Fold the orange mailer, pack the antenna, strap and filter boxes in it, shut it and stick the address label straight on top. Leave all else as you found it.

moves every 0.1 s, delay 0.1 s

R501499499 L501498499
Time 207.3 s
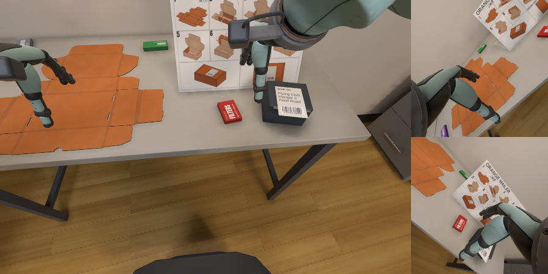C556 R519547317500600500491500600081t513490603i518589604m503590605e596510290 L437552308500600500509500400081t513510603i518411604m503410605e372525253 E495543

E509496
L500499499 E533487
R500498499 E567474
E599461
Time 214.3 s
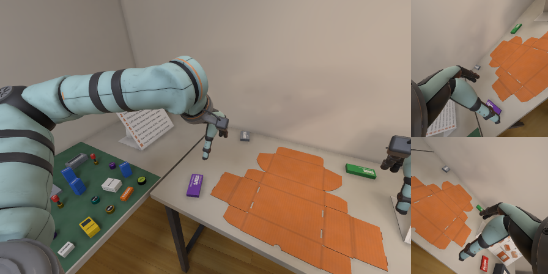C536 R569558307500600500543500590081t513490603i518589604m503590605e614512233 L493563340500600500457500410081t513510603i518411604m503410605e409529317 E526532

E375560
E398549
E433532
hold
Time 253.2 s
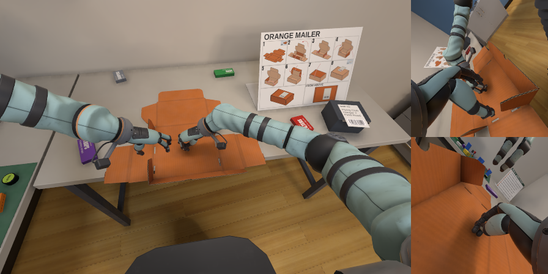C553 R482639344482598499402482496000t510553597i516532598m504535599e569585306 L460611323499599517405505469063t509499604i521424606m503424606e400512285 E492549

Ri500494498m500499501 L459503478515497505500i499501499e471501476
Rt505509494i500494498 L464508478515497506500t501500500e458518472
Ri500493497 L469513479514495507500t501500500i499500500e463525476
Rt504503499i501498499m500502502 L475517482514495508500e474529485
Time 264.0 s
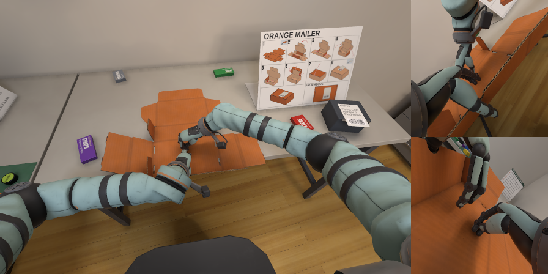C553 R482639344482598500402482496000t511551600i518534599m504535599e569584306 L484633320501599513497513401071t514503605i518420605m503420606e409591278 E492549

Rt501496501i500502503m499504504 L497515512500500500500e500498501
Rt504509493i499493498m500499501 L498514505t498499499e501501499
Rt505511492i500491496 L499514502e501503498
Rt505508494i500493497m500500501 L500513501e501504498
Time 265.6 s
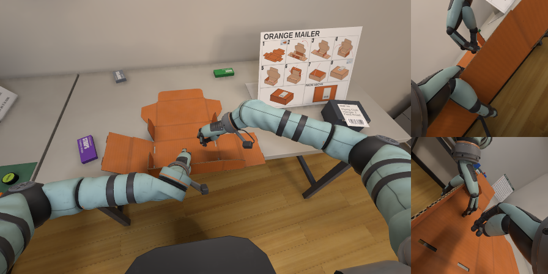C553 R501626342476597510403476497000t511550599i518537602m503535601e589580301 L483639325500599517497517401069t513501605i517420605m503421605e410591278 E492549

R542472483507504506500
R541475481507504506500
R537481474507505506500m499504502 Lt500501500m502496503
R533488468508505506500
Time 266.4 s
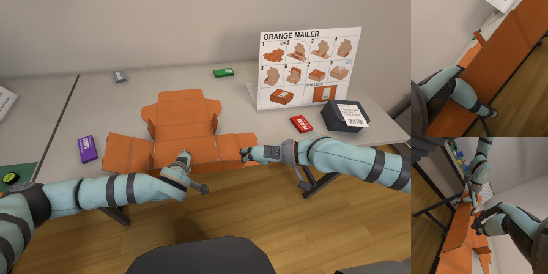C553 R530618317465586537408461503000t513546602i521541602m503538602e625568265 L483639325500599517497517402070t513503605i518420605m503419606e410591279 E492549

R500538497502502501500t496491503i501502501
R498533509500500500500 Lm503496502
R497522521495499501500 Lt501499500
R496511530491498502500i501502501
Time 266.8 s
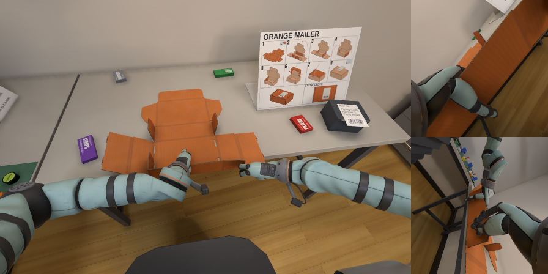C553 R529631318464585538408460504000t513546602i521541603m503538602e622576263 L483639325500599517497517402071t513503605i518420605m504418606e410591279 E492549

R493504533488497502500 Lm502498502
R490500531486496501500
R485497527485496498500t495490502 Lm501501502
R481496522485496495500i501502500 Lt499500500m501503502
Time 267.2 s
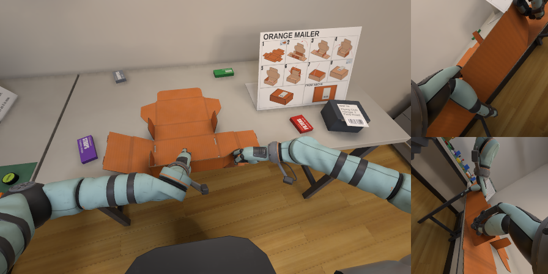C553 R525633330461591517409459507000t513546602i521541603m503538602e613582276 L483639325500599517497517401072t513501605i518419605m504414605e410591278 E492549

R478496517486495491500 Lm501504502
R475495512488494489500i502502501 Li499500500m501505502
R472496507490493487500m500504502 Lm501506502
R469497500492493486500 Lm501507502
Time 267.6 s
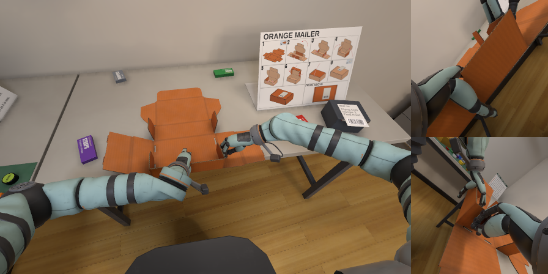C553 R515632335475597496403475505000t513545601i522541603m504538601e602577293 L483640325500599517497517401072t513502605i518419605m504415605e410591278 E492549

R470498494494493487500t494491503
R472499488496493489500t494491503e474488525 Lt500501500m501508502
R476500484497494491500
R482500483497496493500 Lm500509502
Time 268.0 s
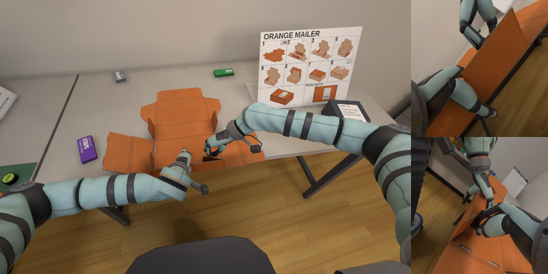C553 R505631331491599489400491497000t513545601i522541603m504538601e593573303 L484639325500599517497517402072t513502605i517419605m504415605e410591278 E492549

R490499490 Lm500510502
R497499496500499499500 Lt500496501i500503501m500504501
R499500497500499500500i503505502 Lt500492501i500505501m500504501
hold
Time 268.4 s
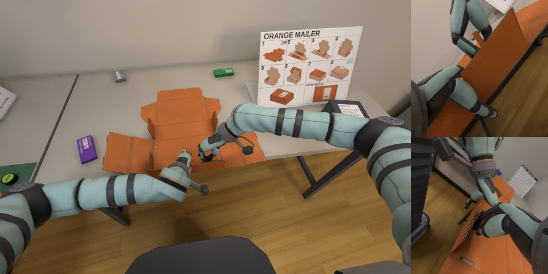C553 R501631327496599487400496495000t513544602i521539602m504537601e589571306 L484640324500598517497517402072t513502605i517419605m503415604e410591278 E492549

Lm500504501
R498497500t493490502i503503501m500505501
R496489512500502500500t493481504i504512504m499514504
R495480523500505500500t493470505i505527505m499529505 Lt501500500m500503501
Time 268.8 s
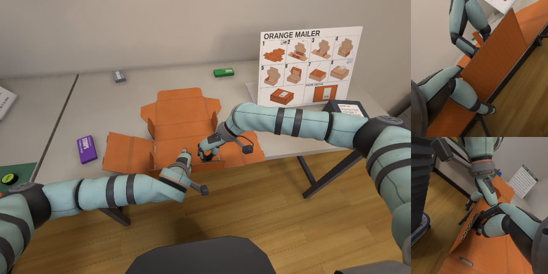C553 R501631328496599486400496495000t513544601i522540603m504537600e588571306 L484640325501598517497517402066t513496605i517419605m503415604e410591278 E492549

R499475523496509501500t493459503i503535502m499537504 Lt500501500m500504501
R504474516490512502500t498468500i498527500 Lt500502499i501504500m500503501
R506475512488513502500t501482498i496516498m500514499 Lt500503499
R506476511488513502500t503493499i496506499
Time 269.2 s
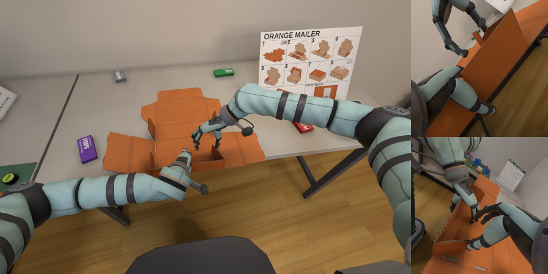C553 R501620336492597478401494510057t507505606i525575606m503573604e588566309 L484640325501599517497517401067t513497605i517419605m504415604e410591278 E492549

R505479511487513502500i497501499 Lt500501500i500505501m500504501
R504483511487513502500t502500500i497499500
R503488512487512502500t502501500
R502491513487512503500
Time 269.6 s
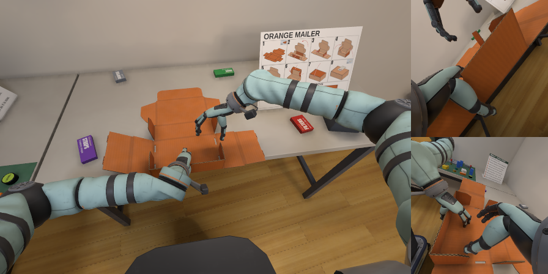C553 R503612341484591462405495530063t510501605i520577605m503576604e589562309 L484640325501599517497517401069t513499605i517419605m504415604e410591278 E492549

R502494513488513502500t502501500i499499500m501500501 Li501504501
R502497513488513502500
R501499513487513502500i499499500 Lt500501500
R500500513487513502500
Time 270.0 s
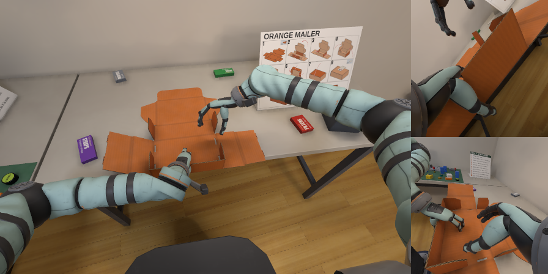C553 R504609347470580448414501550061t512502605i519576605m504576605e588562309 L484640325501599517497517401069t513499605i517419605m504415604e410591278 E492549

R499501513488513502500t501501499i499499500
R499501514488513502500
R500501514488513502500i499500500
R500501513488513502500e496508499
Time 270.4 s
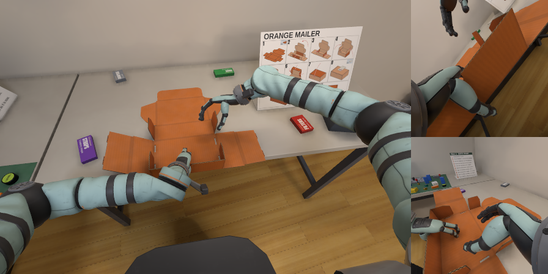C553 R503610352459570442423508564060t512504604i518575605m504576605e587564310 L484640325501599517497517401070t513500605i517419605m504415604e410591278 E492549

R500501512487513502500e495512498
R501502513487513502500e495512498
R500502513488513502500e495508499
R500502512488513502500e496508499
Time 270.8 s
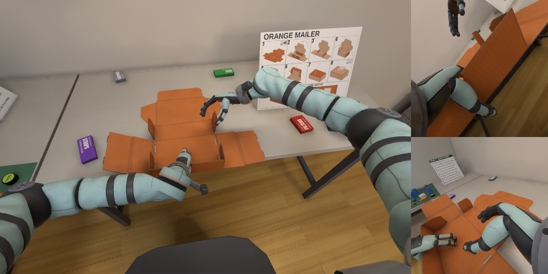C553 R503610357445556439437520575060t512504604i518576605m504576605e585568309 L484640325501599517497517401070t513500605i517419605m504415604e410591278 E492549

R500500513488513502500e496508499
R500501512487512502500e495507500
R500501513487513502500e495507499
R500502513488513502500e496507498
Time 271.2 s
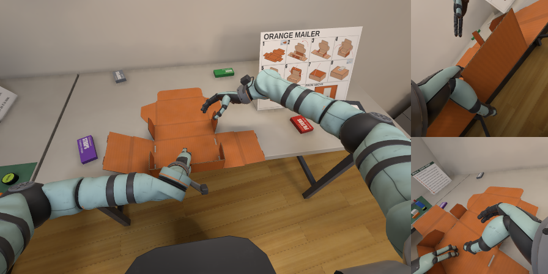C553 R503610363432543441451533581060t512504604i518576605m504576605e583571309 L484640325501599517497517401070t513500605i517419605m504415604e410591278 E492549

R499501512488513502500
R499501512487513502500
R500501512487513502500
R500501512488513502500e497506498
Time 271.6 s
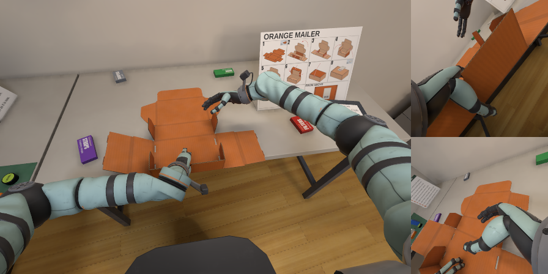C553 R502611368419529449466548581060t512504604i518576605m504576605e581573309 L484640325501599517497517401070t513500605i517419605m504415604e410591278 E492549

R500501512488513502500
R499501511488513502500
R499501511487513502500
R500501512487513502500
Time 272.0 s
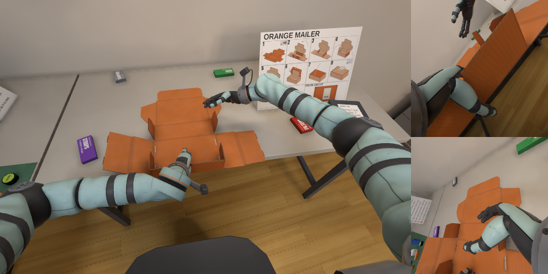C553 R502611374409517463481564575060t512504604i518576605m504576605e579574309 L484640325501599517497517401070t513500605i517419605m504415604e410591278 E492549

R500501512488513502500
R499501510489512502500
R499500506493507501500
hold
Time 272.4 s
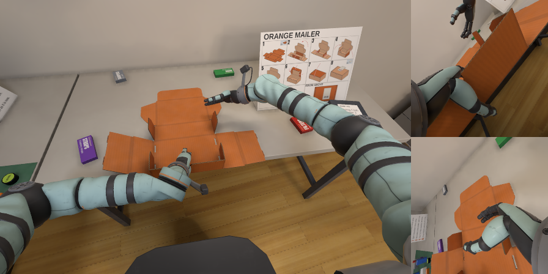C553 R502611379404509475490574567060t512504604i518576605m504576605e579573309 L484640325501599517497517401070t513500605i517419605m504415604e410591278 E492549

hold
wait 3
R500501501
hold
hold
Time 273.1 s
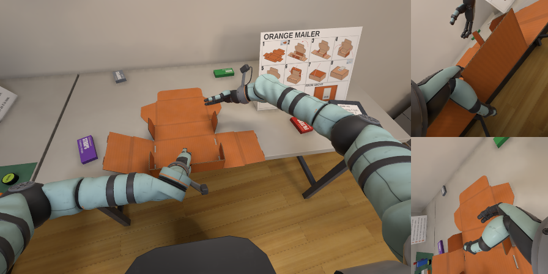C553 R502612379403509476491574566060t512504604i518576605m504576605e578573309 L484640325501599517497517401070t513500605i517419605m504415604e410591278 E492549

R499502501
R500514502
R500526503
R500531504500500500500
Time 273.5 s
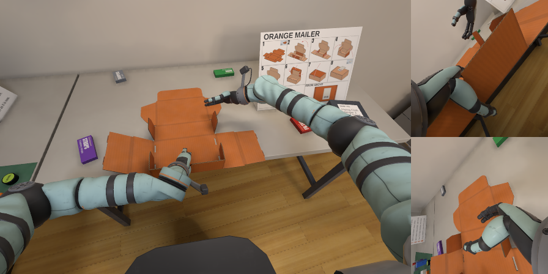C553 R502615379404509475490574566060t512504604i518576605m504576605e577575309 L484640325501599517497517401070t513500605i517419605m504415604e410591278 E492549

R500530502500499500500e473518497
R501517493501499500500e496517491
R502501484503500500500e524512486
R503491481507501501500e535508484
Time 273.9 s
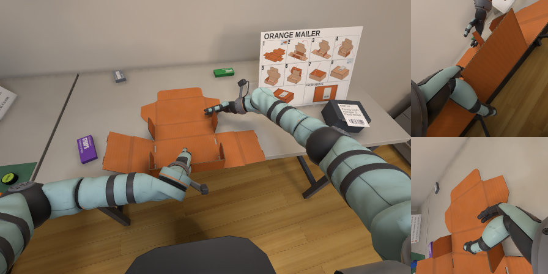C553 R502626379404509474489574566060t512504604i518576605m504576605e570582307 L484639325501599517497517401070t513500605i517419605m504415604e410591278 E492549

R503489481510501503500e532507483
R503488482513501504500
R502488483516500504500
R502489482517500504500m498496500
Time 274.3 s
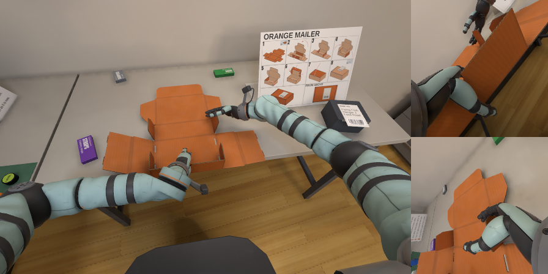C553 R503622371403510478489563577061t512504604i518576605m505579605e583586300 L484640325501599517497517401070t513500605i517419605m504415604e410591278 E492549

R502491481517501504500
R503493479516501505500m498494500
R503495478516500505500m498493500
R503497477516500504500
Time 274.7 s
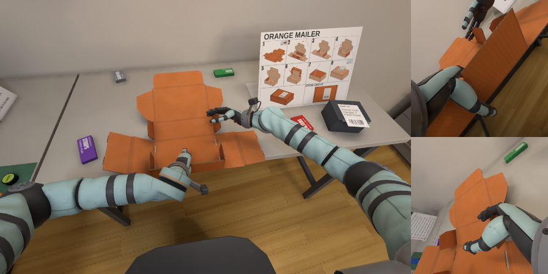C553 R505618363402510481486540591062t512504604i518576605m505579605e590592290 L484640325501599517497517401070t513500605i517419605m504415604e410591278 E492549

R503499477515501505500m497492501
R503502477514501505500
R503504478513500504500
R503507478512500504500
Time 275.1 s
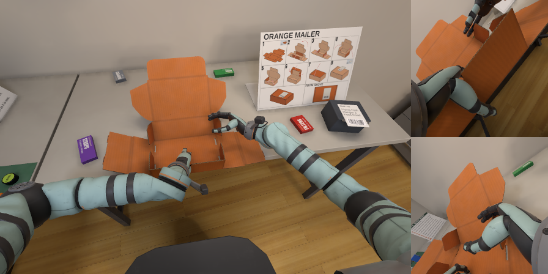C553 R506616354402508484485515598060t513504604i518576605m504575605e590603277 L484640325501599517497517401070t513500605i517419605m504415604e410591278 E492549

R502509479511500505500
R501510482507500504500
R500510485504500503500
R498511489503500503500m498498500
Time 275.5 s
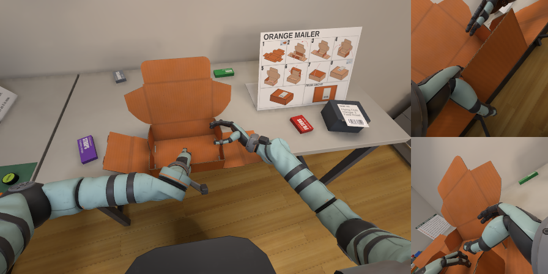C553 R507619346401506485485497599058t513504604i518576605m503573606e585611265 L484640325501599517497517401070t513500605i517419605m504415604e410591278 E492549

R496511493502500502500m498499500
R492509496501500501500m498501500
R490508497500500501500t497498500
R493507499t495497500m497502500
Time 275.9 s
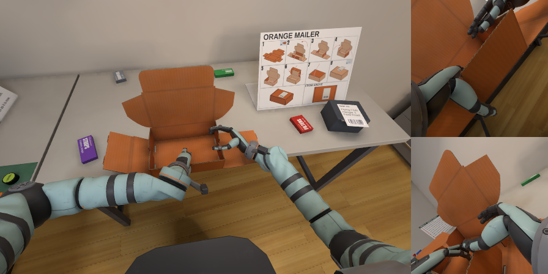C553 R506621342401504485485491598056t517505604i518576605m504572606e581615260 L484640325501599516497517401071t513500605i517418605m504415604e410591279 E492549

R497507500t493496500 Lt500502500i500502500
Rt492496500m497502499 Li500501501
Rt491496499m496502499 Lt500502500
Rt490496499 Li500502501m499506502
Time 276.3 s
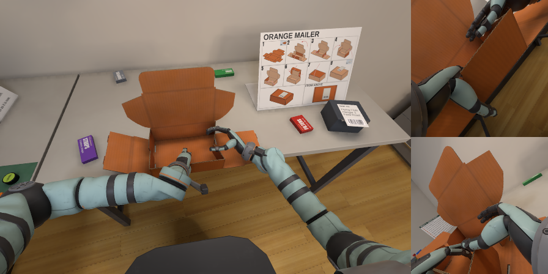C553 R504622342401504486485490598058t518505605i518576605m504575605e579615260 L484640325501599516497516401072t513501605i517418605m504414604e410591279 E492549

Rt489496499
Li501503500m499508502
R500500502500500500500t488496498 L500500502500500500500i501504500m499509502
Rt488496498m496501500 Lm499510502
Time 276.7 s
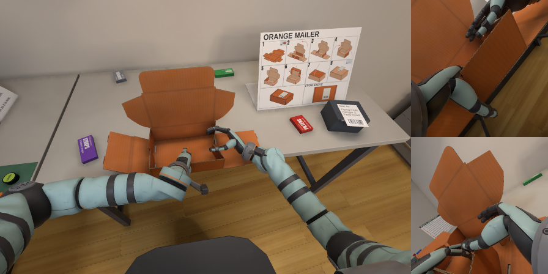C553 R504622342401504486485490598059t516504605i518576605m504576605e580615260 L484640325501599516496516401074t513502605i517418605m504414604e410591279 E492549

Rt490496498 Lm500510501
Li500499500
hold
R499506498m497499500 L500503497497500500500
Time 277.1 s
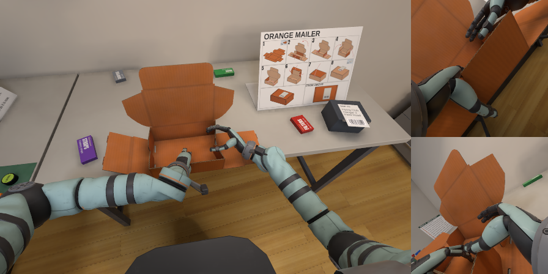C553 R504621341401505486486489598061t511503604i518576605m503577605e580615259 L484639325501598518496518402069t513502605i518421605m503419605e410591278 E492549

R499510498497499501500t494497499 L499508496494499500500
R499513497496499502500t494496499m498498501 L499511495492499500500
R499513498t494496499 L499511496
Lm499512502
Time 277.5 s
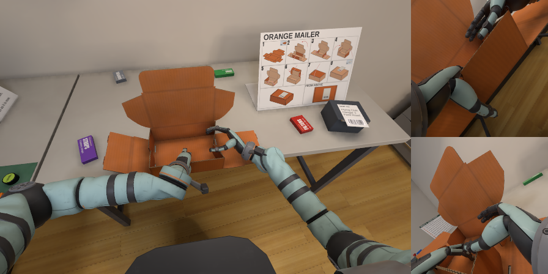C553 R504622342401504485485491598059t513504605i518576605m504575605e579615260 L484640325500599515497515401073t513502605i518418605m504415604e410591279 E492549

Rt490495498 Li499503501
R501509501 Lm499514503
Rt488494497m495502499 L500507499t500497500i500507501m500511502
Rt487493497 L501498498493499500500t500496500m500509502
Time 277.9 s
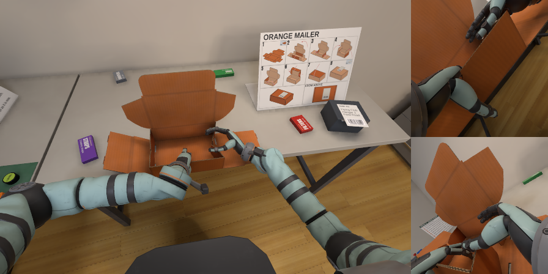C553 R504622342401504485485491598057t516505605i518576605m505574606e579615260 L484640325500599515497515401074t513502605i518417605m503413604e410591279 E492549

Rt486493497 L501485497i500506500m500507501e500494505
Rt486493497m494503499 L500470496496503500500m500506500e493488507
Rt485493497m494504499 L497459495499506500500i500499500m500500499e487482507
Rm493504499 L495454493500509500500t500494500i500503500m500502500e483478507
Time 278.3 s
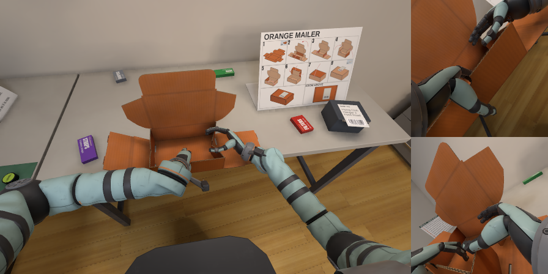C553 R504622341401504485485491598058t516504604i518576605m505573605e580615259 L484633323501599510496510401063t513498605i518424605m504421605e409589280 E492549

Rt485493497 L492455493501511500500t500500499i499500500m500502500e479475505
Rt485494497m493504500 L486466494502513502500t500501500i499500500
L480478494502514504500i500499500
Rt485496497m493503500 L474489494502515505500
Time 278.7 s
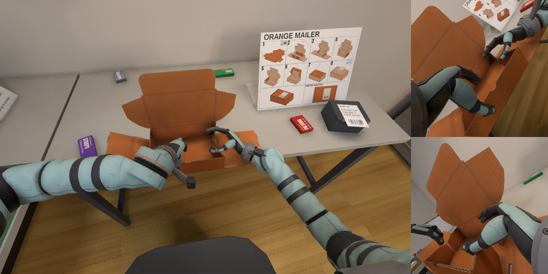C553 R504622341401504485485491598060t514503604i518576605m504575605e580615260 L480615320501599513479513403061t513497604i517424605m504423605e400579282 E492549

Rt486495497 L471496495502516505500
Rt496502500i500497500m498499499 L471499495502516506500
Rt498505501i500495501m499497500 L471499495502516506500
Rt498505501 L471499495502516506500
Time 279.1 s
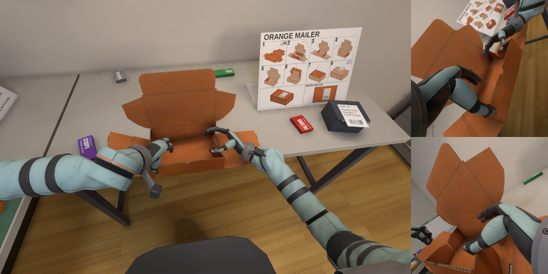C553 R504622341401504485485491598057t515505604i518574605m505575605e580615260 L466612316496598517453514413062t513498605i518424605m504423605e382567271 E492549

Rt496502500i500499500 L470499495502516506500
Rt495500500m497501500 L470499494502516506500
Rt495498500i500502500m497502500 L470500494502516506500
Ri500502500 L471502494503516507500
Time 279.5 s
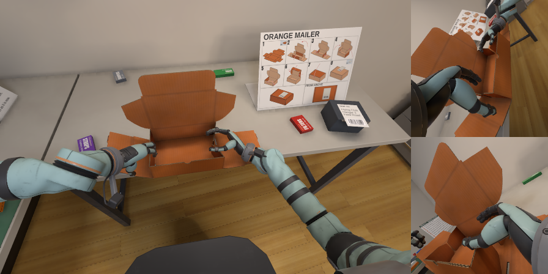C553 R504623341401504485485491598051t519508605i518572606m507573605e579615259 L454612314493597522435512425062t513498605i518424605m504423605e373558262 E492549

Rt494497500i500502500 L472504493505514507500
Rm496502500 L473507491507513507500
L475510490509511507500
Rt494498499 L476514489511509508500
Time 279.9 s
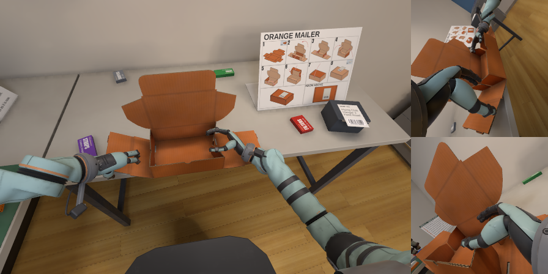C553 R504623341401504485485491598055t519506605i518573606m507574605e579615259 L441614311489594532419510442062t513498605i518424605m504423605e367549250 E492549

Rt494499499 L477516488512509508500
L478517488512508508500
L478517487513508508500
Ri500501500 L478517487514508508500
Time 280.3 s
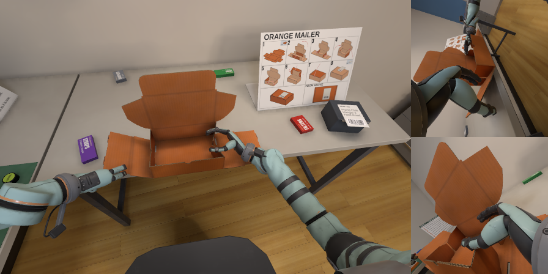C553 R504623341401504485485491598055t519507605i518574606m507574605e579615259 L430621306484585550411509456062t513498605i518424605m504423605e364550238 E492549

Rt494497500 L481515489512507507500
L489509494506504505500
Le500500498
hold
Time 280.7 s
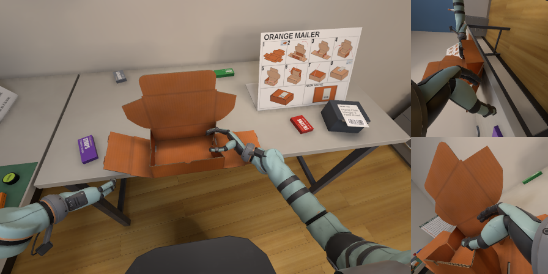C553 R504623341401504485485491598055t519506605i518574606m507574605e580615260 L422626301482574564406507466062t513498605i518424605m504423605e363553227 E492549

L501499502500500500500
hold
L501499501
hold
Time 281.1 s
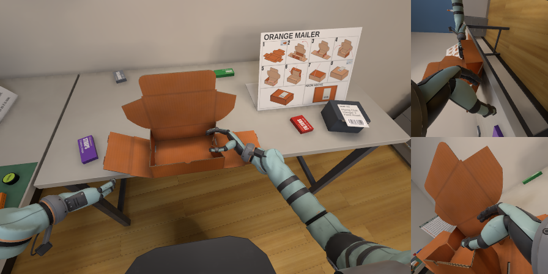C553 R504623341401504485485491598056t519506605i518574606m507574605e579615259 L422626301482574565406506466062t513498605i518424605m504423605e363553227 E492549

hold
L502499502
hold
L501499502
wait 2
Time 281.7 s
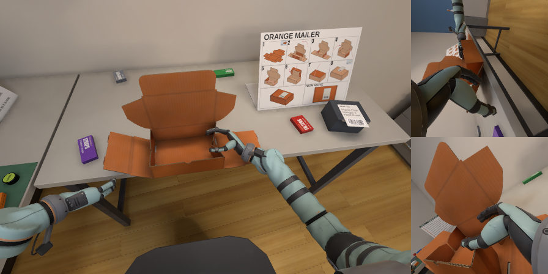C553 R504623341401504485485491598056t519506605i518574606m507574605e579615259 L422626302482574565406506466062t513498605i518424605m504423605e363553227 E492549

L502502500505497503500
L503505499510494506500
L504506499513493507500
L504505499513494507500e506528490
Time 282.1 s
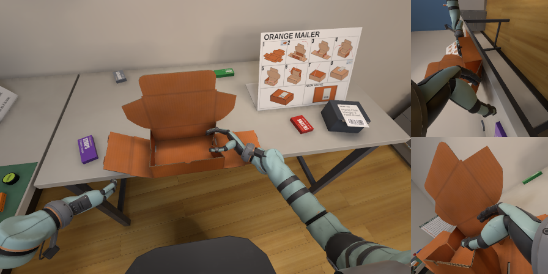C553 R504623341401504485485491598056t519506605i518574606m507574605e579615259 L422628301474566570408505462062t513498605i518424605m504423605e364558225 E492549

L503505500512494507500
L503505503511494506500
L501504508509495505500
L500503514507496504500
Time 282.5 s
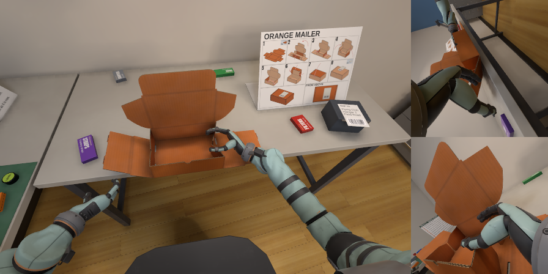C553 R504622341401504485485491598056t519506605i518574606m507574605e580615259 L423630302461548578412504454062t513498605i518424605m504423605e368572220 E492549

L498501524
L497499529
L499496522498507497500
L502494512497514494500
